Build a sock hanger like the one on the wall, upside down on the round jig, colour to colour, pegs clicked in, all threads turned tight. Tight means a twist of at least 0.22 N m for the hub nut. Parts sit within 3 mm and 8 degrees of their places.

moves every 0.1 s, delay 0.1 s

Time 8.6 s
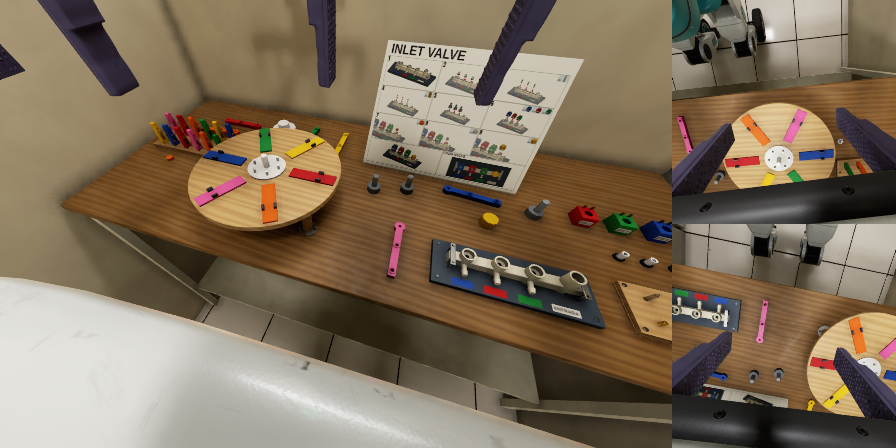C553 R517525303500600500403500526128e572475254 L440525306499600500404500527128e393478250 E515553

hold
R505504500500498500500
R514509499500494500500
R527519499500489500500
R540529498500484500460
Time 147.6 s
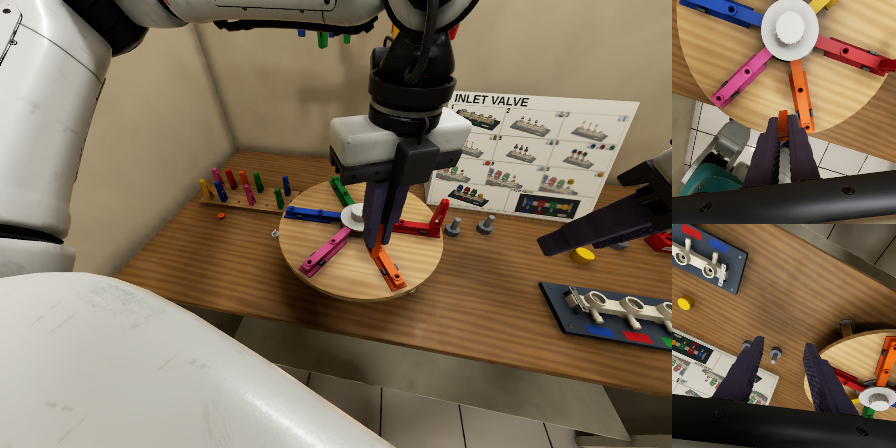C546 R576558292508593537401513490050e617498209 L520568301499600501596501530011e449501319 E528546

L512509493499498499500
L505504498
hold
hold
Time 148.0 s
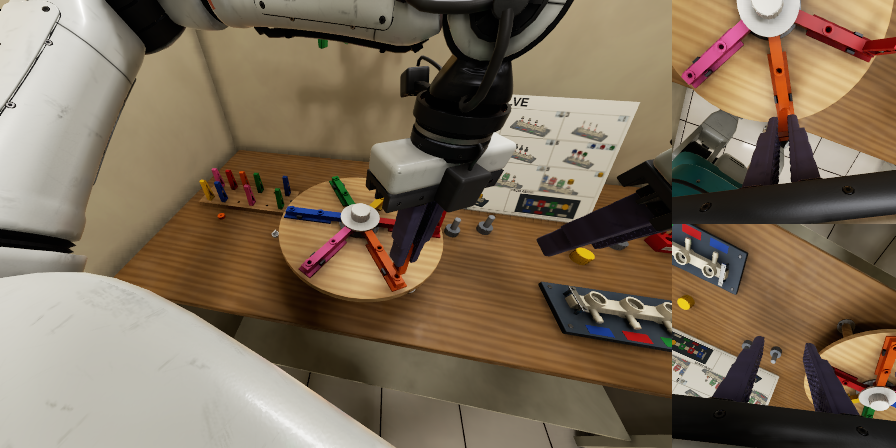C546 R576558292508593537401513490050e617498209 L527571296500600500594500533011e456501319 E528546

L501506500
L501511500
L501513500
L501512500
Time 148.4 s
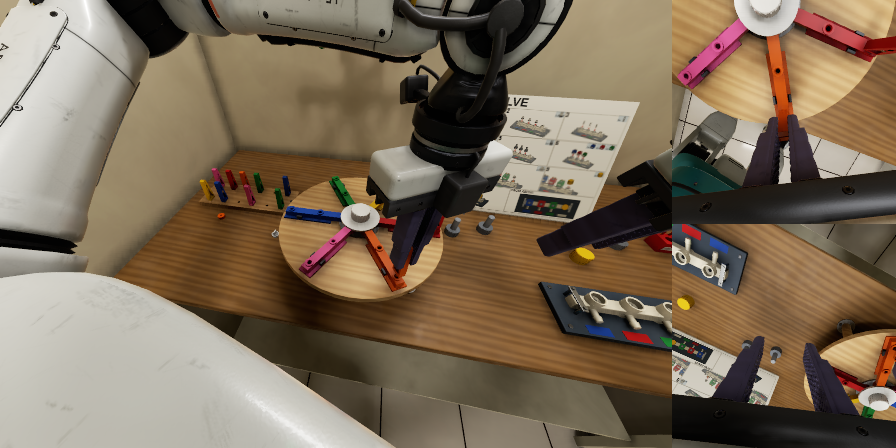C546 R576558292508593537401513490050e617498209 L528574297500600500594500533011e457502319 E528546

L500514500
L500517500
L500516500
hold
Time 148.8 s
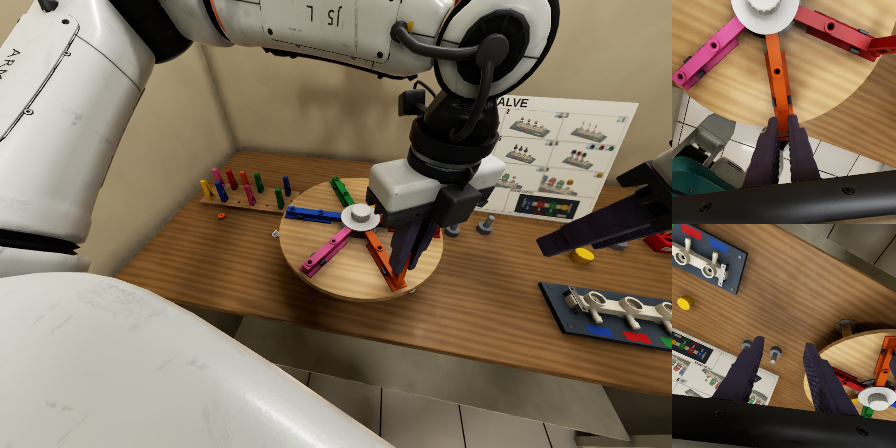C546 R576558293508593537401513490050e618498210 L528576297500600500594500533011e457503320 E528546

hold
L500506500
L500500500
L500498500
hold
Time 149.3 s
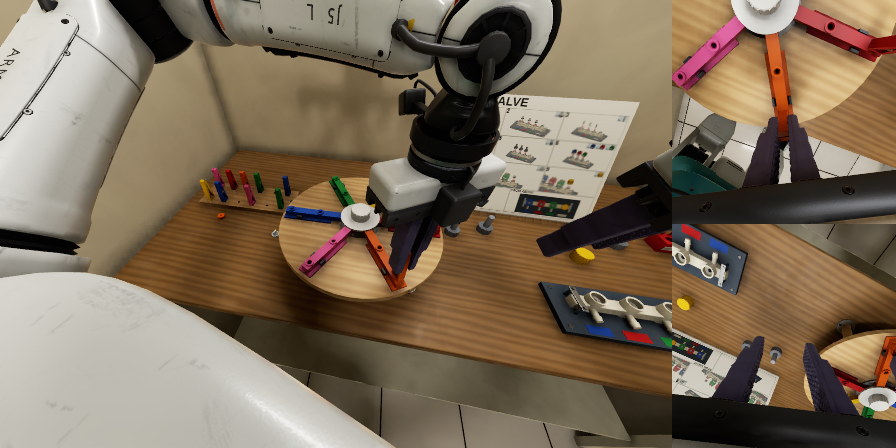C546 R576558292508593537401513490050e618498209 L528576296500600500594500533011e457503320 E528546

hold
hold
L500499500500500500516
hold
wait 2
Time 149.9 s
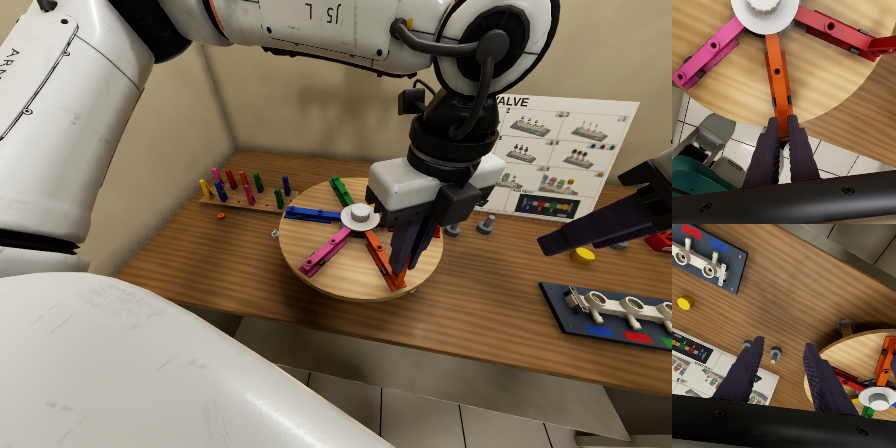C546 R576558292508593537401513490050e617498209 L528576296500600500594500533011e457503320 E528546

hold
hold
L500500500
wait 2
L500494500
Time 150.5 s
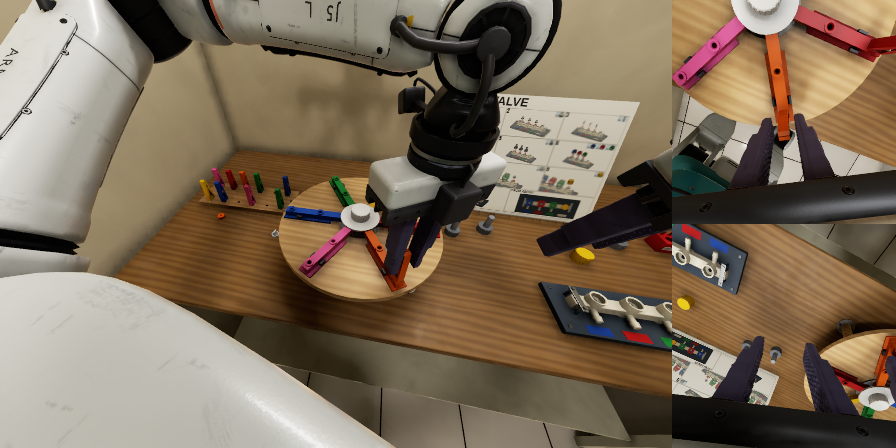C546 R576558292508593537401513490050e617498209 L528576297500600500594500533027e457503320 E528546

L500488500
L500484500
L500483500
L500482500
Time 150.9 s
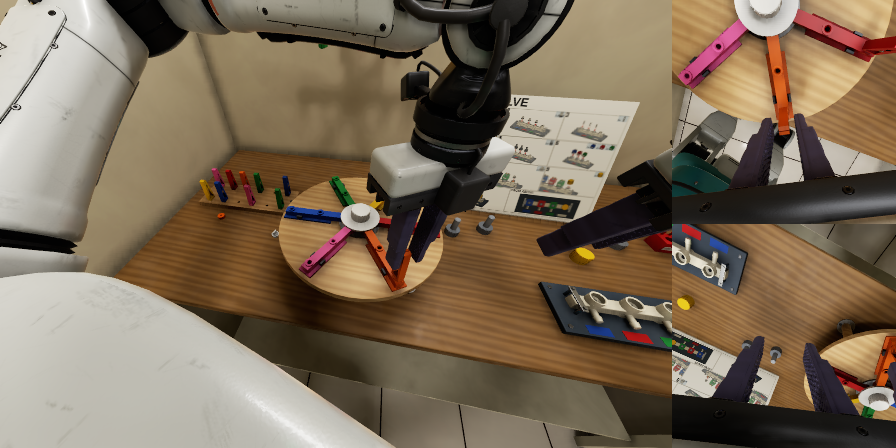C546 R576558292508593537401513490050e617498209 L528571297500600500594500533027e456501319 E528546

L500483500
L496487502500501500500
L491492506
L482499511500502500500
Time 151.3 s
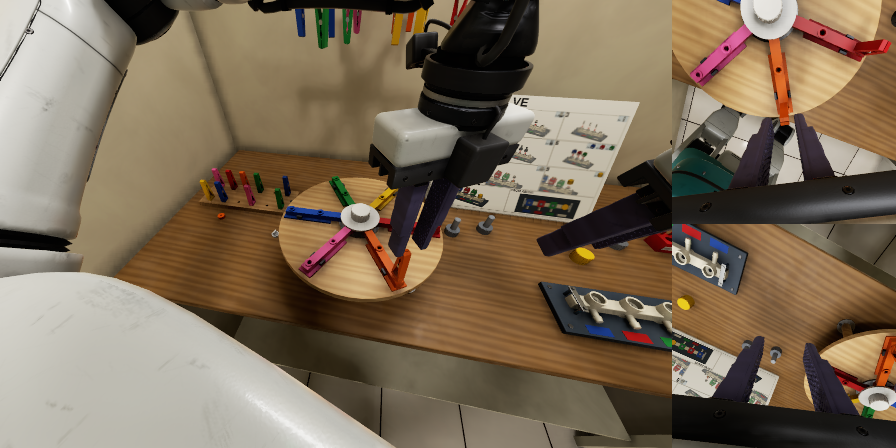C546 R576558293508593537401513490050e617498209 L527564297500600500594500533027e455499318 E528546

L474504516500503500500
L462509523500505500500
L450511530500506500500
L444512533500507500500e442520499
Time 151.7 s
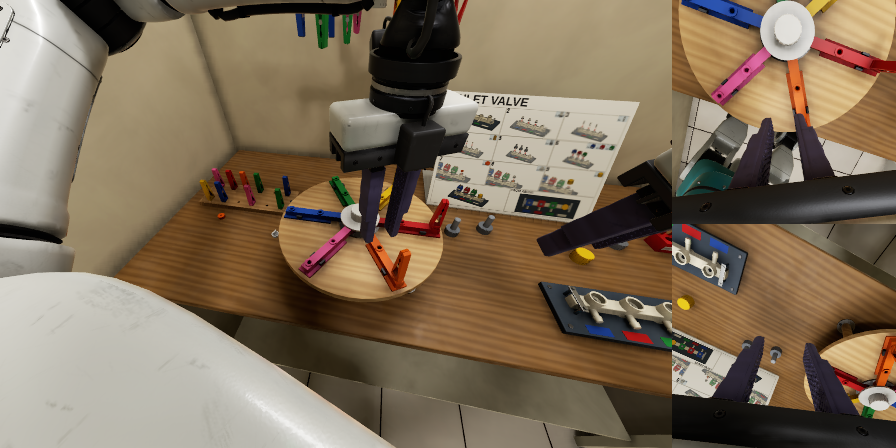C546 R576558293508593537401512490050e617498209 L515565304500600500596500528027e442502320 E528546

L444512534500507501500
L446511535500507501500
L447512536500507501500
L447512538501507501500
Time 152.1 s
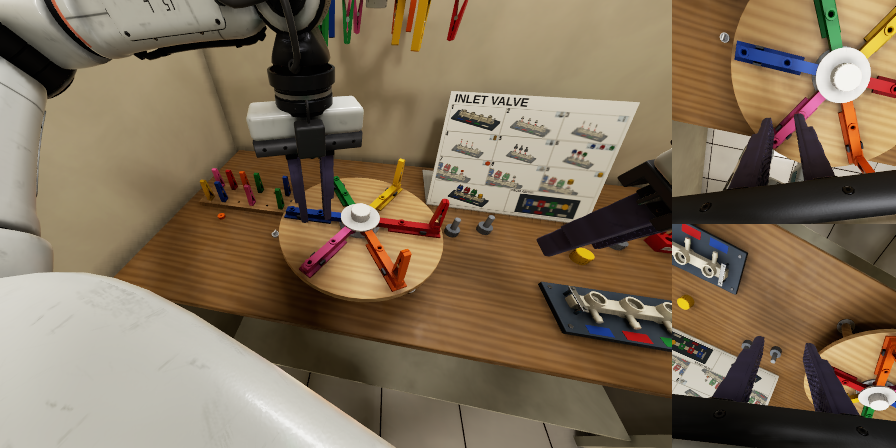C546 R576558292508593537401512490050e618498209 L491570319501600499598499518027e416513318 E528546

L448512540501507501500
L450512543500506501500
L452512545500506501500e477513485
L454512547501507501500
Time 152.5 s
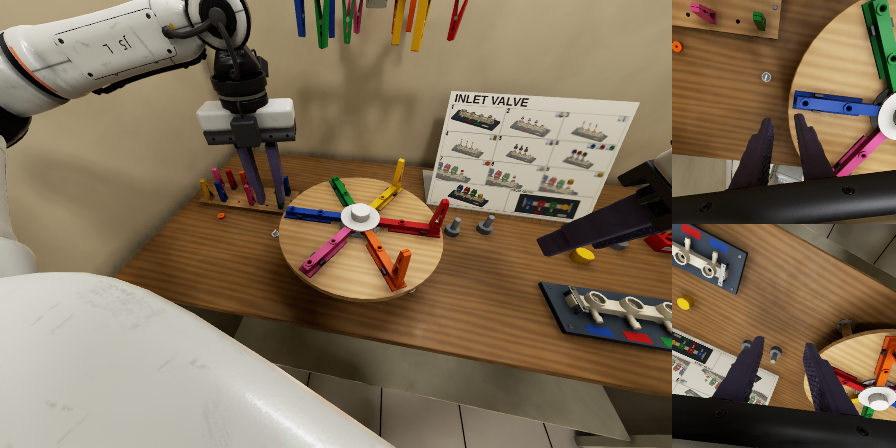C546 R576558292508593537401513490050e618498209 L468576336501600499600499508027e399524311 E528546

L457511549502507500500
L458512551501507501500
L459511553501507501500
L461511554501507501500
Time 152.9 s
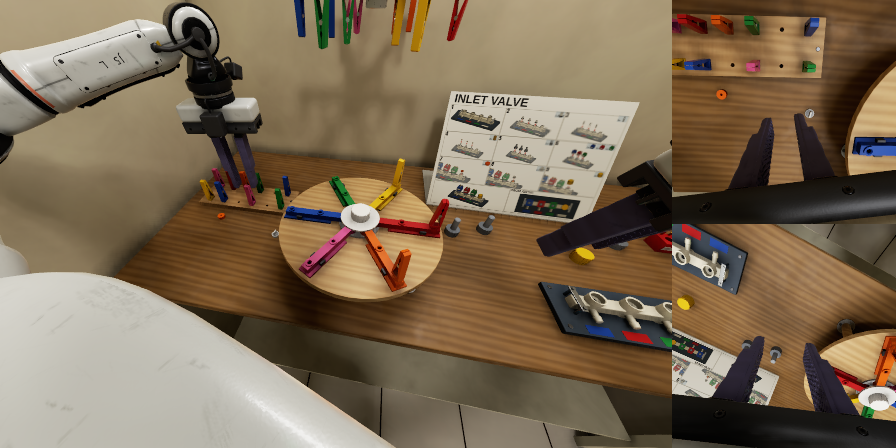C546 R576558292508593537401513490050e618498209 L448581357501600499600499497027e394529308 E528546

L461511554501507500500
L462511554502507500500
L465511551502506501500e525495517
L475512539502504501500
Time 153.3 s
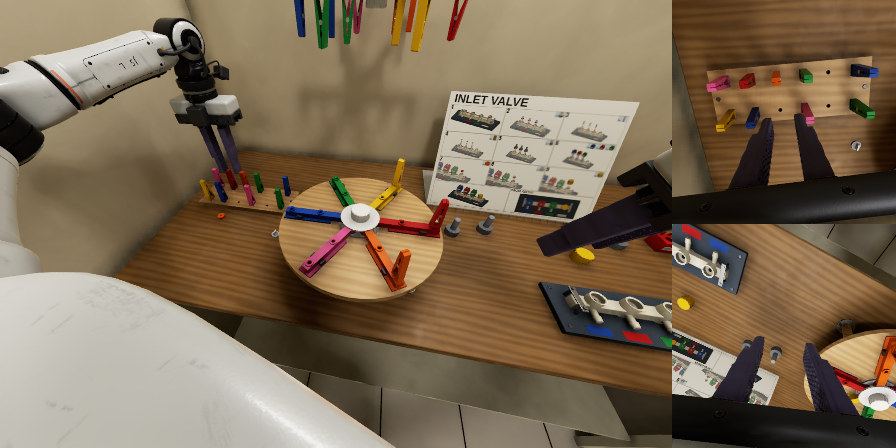C546 R576558292508593537401513490050e618498209 L431587380501600498599499486027e400529313 E528546

L485510525502503501500
L493506512
L499501505
hold
